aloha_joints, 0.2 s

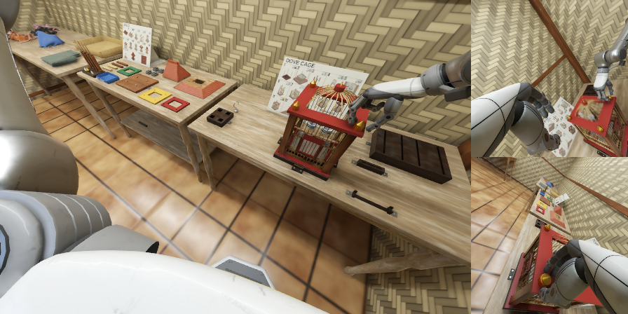R joints 115 78 -110 117 114 -36 -4, 612 -222 284, 1 -1 -100, 57 82 0, 30, tips 15 27 134, 25 73 136, 6 74 135, -11 43 71. L joints 108 74 -63 101 113 -58 11, 634 149 581, 22 -26 -94, -60 72 -34, 42, tips 14 -22 134, 25 -80 135, 7 -80 135, -11 -80 131. Torso joints 669. Base. Camera 128 24 583, 61 20 -77, 31 -95 0
[1.893, 1.292, -1.100, 1.760, 1.970, -1.007, 0.187, 0.40, 0.014, -0.022, 0.134, 0.025, -0.080, 0.135, 0.007, -0.080, 0.135, -0.011, -0.080, 0.131, 2.010, 1.360, -1.919, 2.049, 1.983, -0.626, -0.068, 0.29, 0.015, 0.027, 0.134, 0.025, 0.073, 0.136, 0.006, 0.074, 0.135, -0.011, 0.043, 0.071, 0.669, 0.000, 0.000, 0.000]

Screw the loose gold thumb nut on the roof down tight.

[1.889, 1.294, -1.101, 1.764, 1.969, -1.003, 0.187, 0.40, 0.013, -0.022, 0.134, 0.025, -0.080, 0.135, 0.007, -0.080, 0.135, -0.011, -0.081, 0.131, 1.846, 1.312, -1.690, 1.857, 2.324, -0.872, -0.668, 0.29, 0.015, 0.027, 0.134, 0.025, 0.073, 0.136, 0.006, 0.073, 0.135, -0.011, 0.043, 0.071, 0.671, 0.000, 0.000, 0.000]
